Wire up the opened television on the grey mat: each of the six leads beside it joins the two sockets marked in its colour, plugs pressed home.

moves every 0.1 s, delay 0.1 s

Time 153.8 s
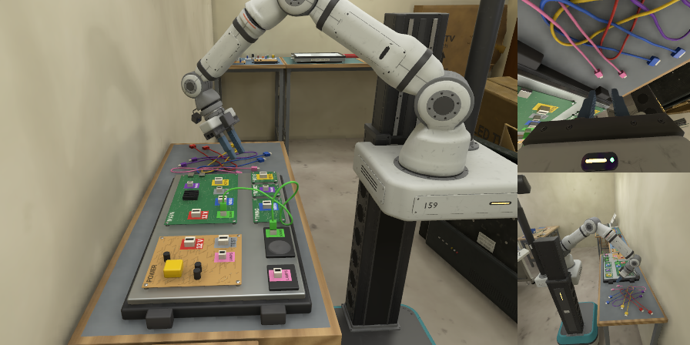C525 R483603506547586483560482578029e524497490

R500501500521532495500
R500501500521532496500
R500501500521532496500
R500501500520532496500
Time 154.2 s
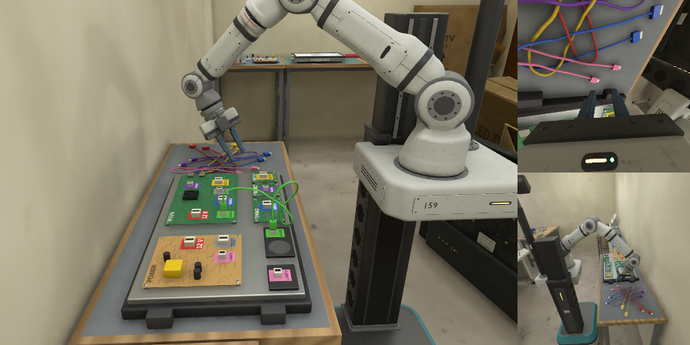C525 R484604507546588488585459532029e524495488

R499502500520532497500
R499502500520532497500
R500502499520532498500
R500502500521532498500
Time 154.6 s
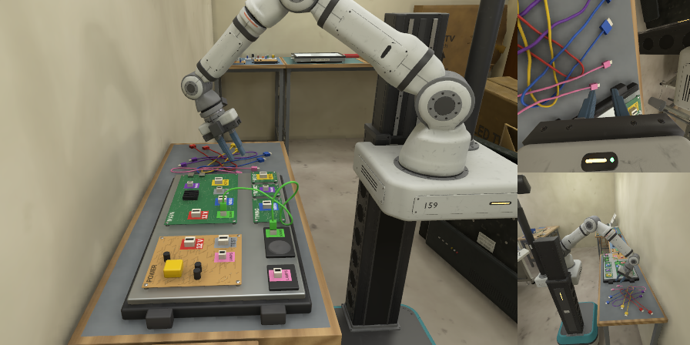C525 R483605507546589492585454476029e524495487

R500502500520532498500
R500503500520533499500
R500503500520533499500
R500504500520532500500
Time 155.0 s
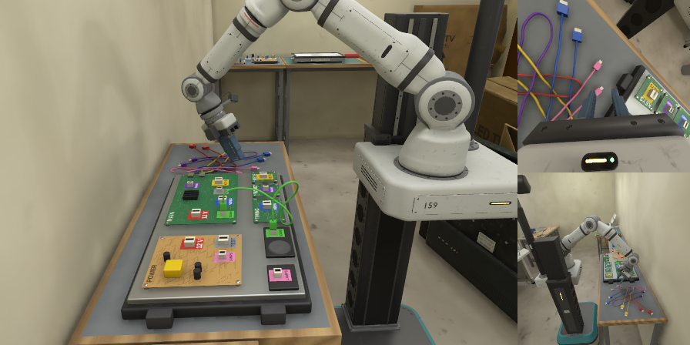C525 R483606507545589497560467427029e524494486

R500505500519532500500
R500505500518531500500
R500507500517529500500
R500508499514523500500
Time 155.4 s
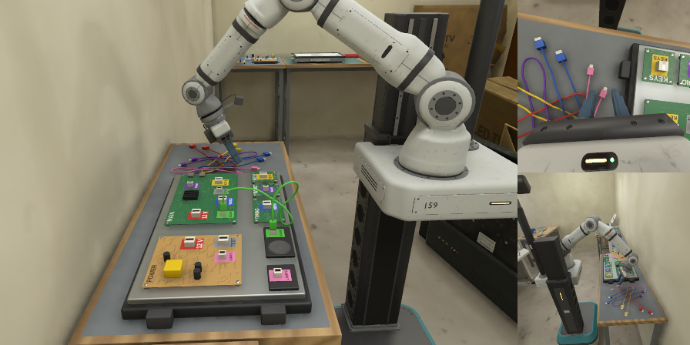C525 R483608507544590501518492402029e524494485

R500509500510516500500
R500510500505509499500
R500511500
R500508500
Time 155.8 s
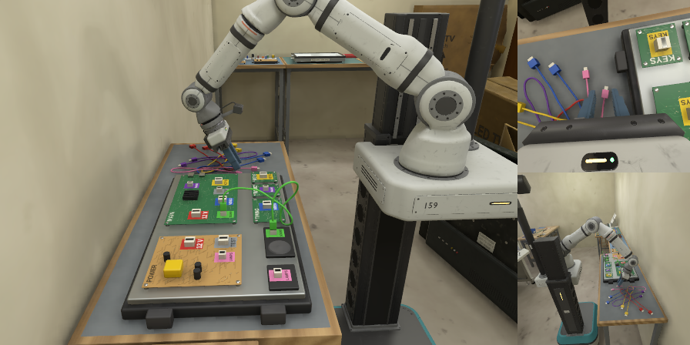C525 R483612507545589502497504400029e522497485

hold
hold
R500501500500499498500
R499502500500498497500
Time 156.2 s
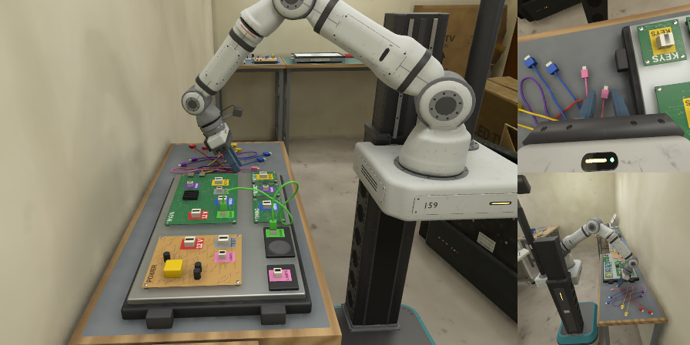C525 R483614507546589502497504400029e521498485

R499503500500496494500
R499503501501494492500
R498505500501494492500
R498506500501495493500
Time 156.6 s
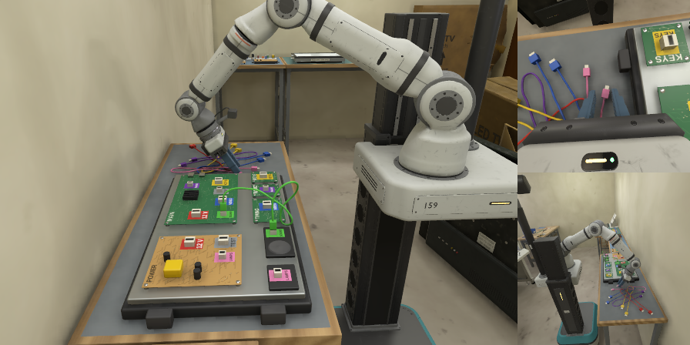C525 R483615507554584506505504400029e518503484

R499505500501497495500
R500503500
hold
R500500500
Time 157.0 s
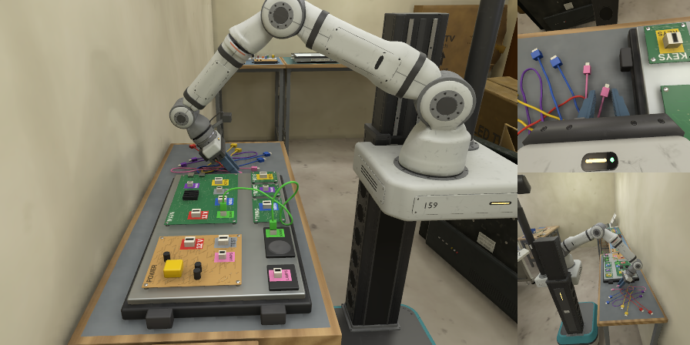C525 R482617507558581509508505400029e515508483

R500500500500500500471
hold
R500500500
hold
hold
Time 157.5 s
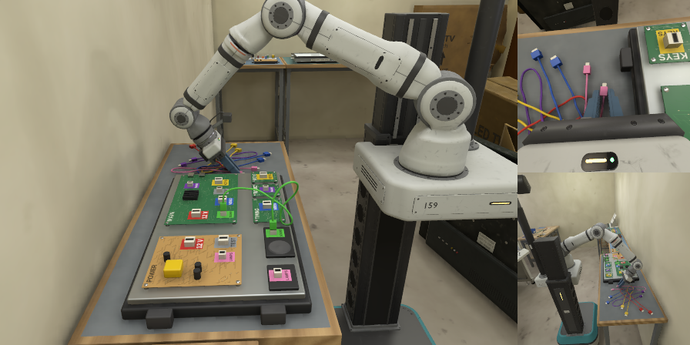C525 R482617507558581509509505400014e515508483

hold
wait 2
R499495500
R498488501
R497476502
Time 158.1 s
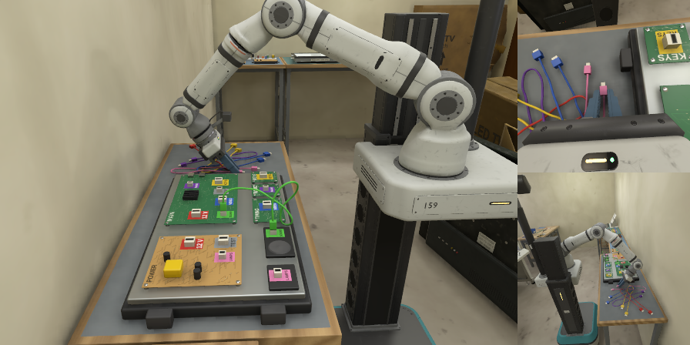C525 R482616507558581509509505400013e515508483

R495466502500499501500
R491457504499497506500
R488452505498494511500
R484450507497491516500
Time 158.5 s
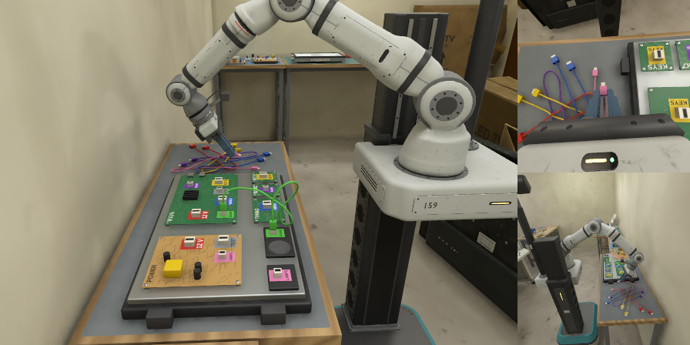C525 R479600509553584510512505401013e520499482

R481453507496490519500
R479455508495488522500
R478456509493487524500
R478457509491487524500
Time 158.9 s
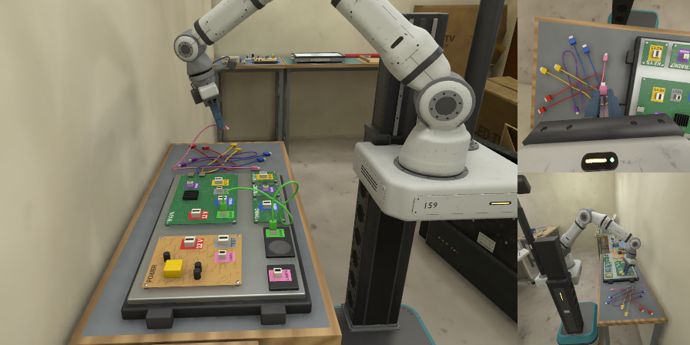C525 R470580512523597510527504404013e533482480

R479458509490487523500
R480458509489486523500
R482458508488486523500
R485457508487486522500
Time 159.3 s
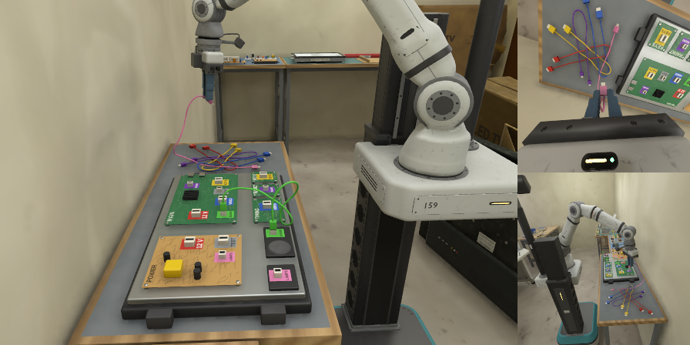C525 R462561516488599496545502411013e547471482

R486455508486486520500
R486453508486487518500
R486452508486488516500
R487451508488490513500
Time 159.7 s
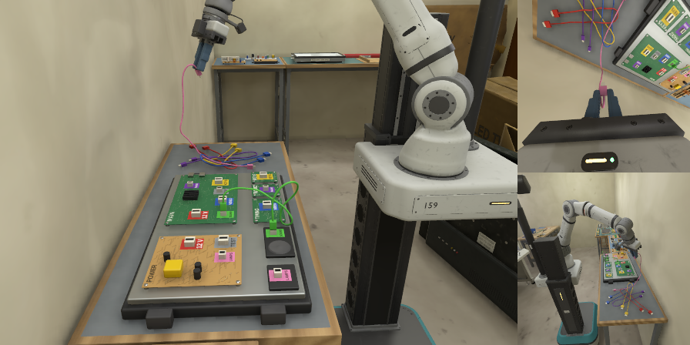C525 R456541519464589472562500421013e554469487

R488450508491492510500
R490450507494495506500
R491452507496498503500
R493460506
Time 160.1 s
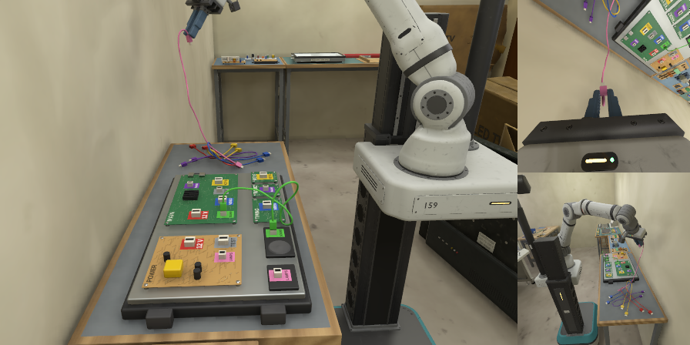C525 R451519523457579457570500428013e553472494

R495469505
R497481503
R498490501
R499496500
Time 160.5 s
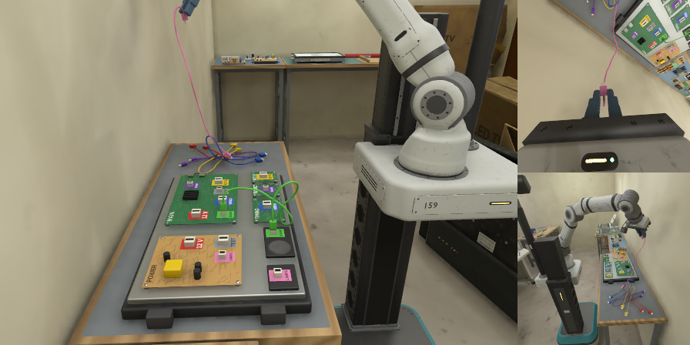C525 R449507525456579457570499428013e549475497

hold
hold
hold
hold
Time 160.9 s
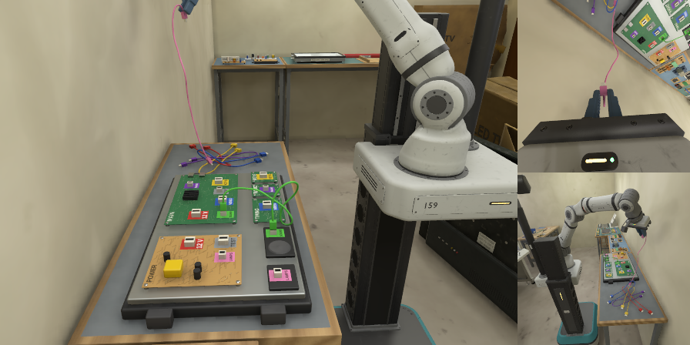C525 R449507525456579457570499428013e549476497

hold
hold
hold
hold
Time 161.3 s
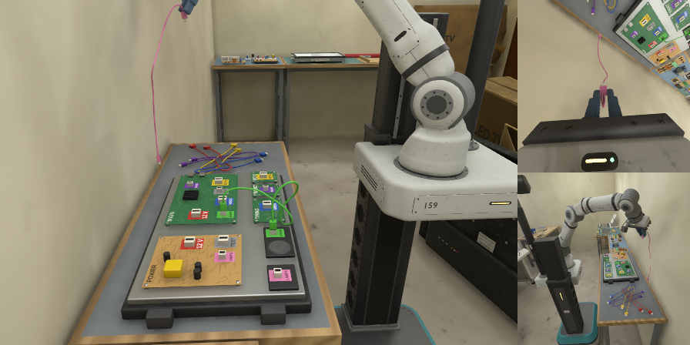C525 R449507525456579457570499428013e549476497

hold
hold
hold
hold
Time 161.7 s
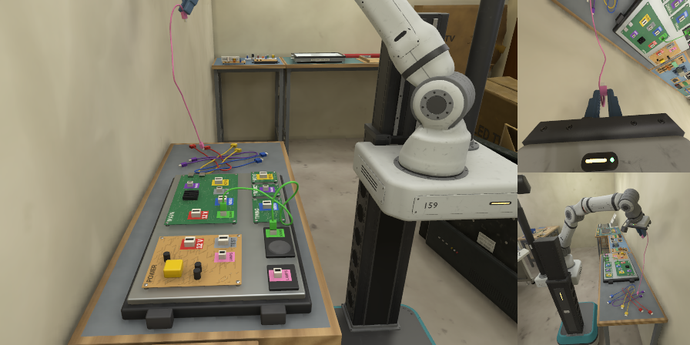C525 R449507525456579457570499428013e549476497

hold
hold
hold
hold
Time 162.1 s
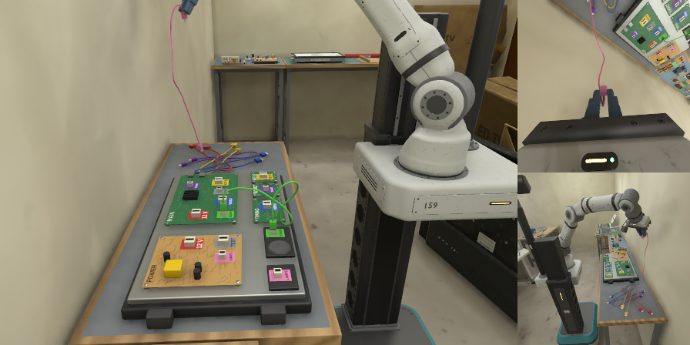C525 R449507525456579457570499428013e549476497

hold
hold
hold
hold
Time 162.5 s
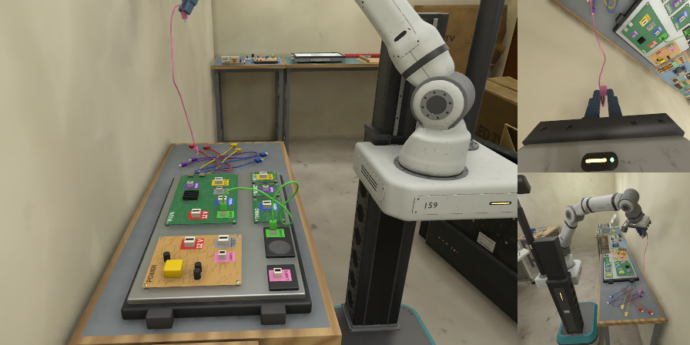C525 R449507525456579457570499428013e549476497

hold
hold
hold
hold
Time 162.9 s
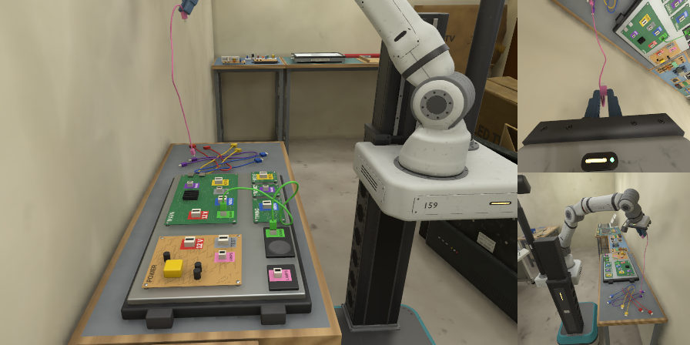C525 R449507525456579457570499428013e549476497

hold
hold
hold
hold
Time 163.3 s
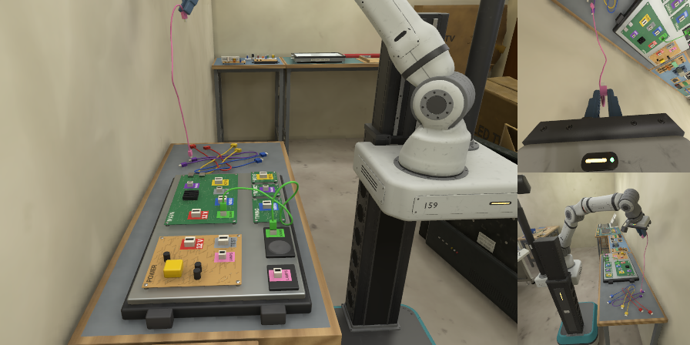C525 R449507525456579457570499428013e549476497

hold
hold
hold
hold
